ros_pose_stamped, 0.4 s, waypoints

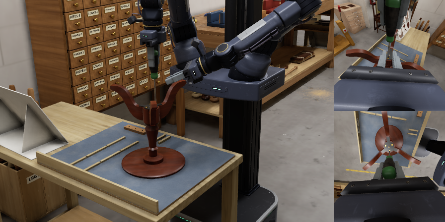R 541 25 420, 0 -1 -100, -97 -23 0, 29. L 514 72 354, 42 -80 -42, -89 -46 0, 16. Base. Camera 1725 1027 848, -72 -58 -37, -62 79 -3
right_pose: {position: {x: 0.5414, y: 0.0247, z: 0.4196}, orientation: {x: 0.783, y: -0.622, z: 0.005, w: 0.005}}
right_gripper: {position: 0.0288}
left_pose: {position: {x: 0.5143, y: 0.0725, z: 0.3538}, orientation: {x: 0.722, y: -0.437, z: 0.459, w: 0.278}}
left_gripper: {position: 0.0160}
base: {forward: 0.0000, left: 0.0000, turn_left: 0.000}

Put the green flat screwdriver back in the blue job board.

right_pose: {position: {x: 0.5414, y: 0.0242, z: 0.4228}, orientation: {x: 0.791, y: -0.612, z: 0.004, w: 0.002}}
right_gripper: {position: 0.0008}
left_pose: {position: {x: 0.5147, y: 0.0713, z: 0.3547}, orientation: {x: 0.714, y: -0.431, z: 0.472, w: 0.286}}
left_gripper: {position: 0.0190}
base: {forward: 0.0002, left: 0.0001, turn_left: 0.000}
